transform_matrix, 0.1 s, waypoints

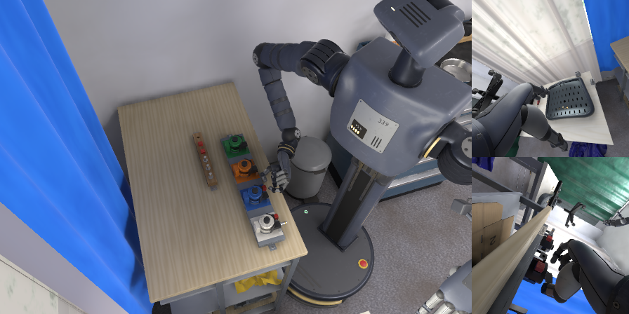R 290 -200 64, 96 -16 -21, 17 98 4, 12, tips 17 28 106, 18 66 108, 6 45 62, -10 42 56, -22 42 51. L 380 360 429, 0 0 -100, -100 0 0, 96, tips 15 12 123, 21 -106 124, 4 -106 125, -13 -107 122, -28 -104 102. Base. Camera 809 235 1199, -38 -43 -82, -75 66 0
right matrix: -0.198 0.173 0.965 0.290 0.077 0.984 -0.160 -0.200 -0.977 0.043 -0.208 0.064; gripper: 0.012; thumb: 0.017 0.028 0.106; index: 0.018 0.066 0.108; middle: 0.006 0.045 0.062; ring: -0.010 0.042 0.056; little: -0.022 0.042 0.051
left matrix: 0.001 -1.000 -0.002 0.380 -1.000 -0.001 0.000 0.360 0.000 0.002 -1.000 0.429; gripper: 0.096; thumb: 0.015 0.012 0.123; index: 0.021 -0.106 0.124; middle: 0.004 -0.106 0.125; ring: -0.013 -0.107 0.122; little: -0.028 -0.104 0.102
base: 0.000 0.000 0.000

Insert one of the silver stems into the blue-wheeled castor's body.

right matrix: -0.271 0.235 0.933 0.286 0.156 0.968 -0.198 -0.211 -0.950 0.092 -0.299 0.093; thumb: 0.017 0.029 0.106; index: 0.017 0.066 0.108; middle: 0.006 0.044 0.070; ring: -0.010 0.042 0.059; little: -0.021 0.040 0.054
left matrix: 0.001 -1.000 -0.001 0.379 -1.000 -0.001 0.000 0.360 0.000 0.001 -1.000 0.429
